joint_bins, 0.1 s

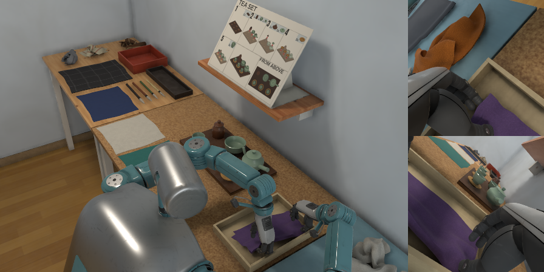R joints 101 43 -65 83 112 -69 -44, 646 -150 47, 4 20 -98, 19 96 20, 32, tips 15 23 124, 21 70 125, 4 70 125. L joints 123 -4 -87 84 102 -77 -13, 473 -117 42, 7 33 -94, 18 92 34, 36, tips 15 -22 124, 21 -71 125, 4 -75 126. Torso joints 57. Base. Camera -199 -671 1098, 50 63 -59, 79 -62 1

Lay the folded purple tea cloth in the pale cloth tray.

130 127 128 128 127 126 130 92 128 128 128 128 128 128 128 128 128 129 128 129 129 129 128 129 94 128 128 128 128 128 128 127 130 128 128 128 128 128
